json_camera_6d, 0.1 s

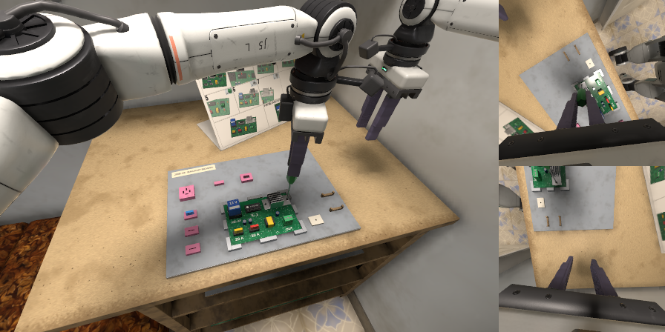R 303 -96 551, 0 69 72, -7 -72 69, 44. L 97 0 465, 0 69 72, -12 71 -69, 20. Base. Head -4 46. Camera 491, 0 -69 -72
{"right": {"position": [0.303, -0.096, 0.551], "rotation": [-0.998, 0.049, -0.047, -0.068, -0.718, 0.693], "gripper": 0.044}, "left": {"position": [0.097, 0.000, 0.465], "rotation": [0.992, 0.090, -0.085, -0.124, 0.713, -0.690], "gripper": 0.020}, "base": [0.000, 0.000, 0.000], "head": [-0.069, 0.804]}

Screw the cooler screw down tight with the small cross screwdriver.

{"right": {"position": [0.303, -0.096, 0.551], "rotation": [-0.998, 0.049, -0.047, -0.068, -0.718, 0.693], "gripper": 0.044}, "left": {"position": [0.096, 0.002, 0.466], "rotation": [0.812, 0.415, -0.410, -0.583, 0.587, -0.562], "gripper": 0.000}, "base": [0.000, 0.000, 0.000], "head": [-0.069, 0.804]}
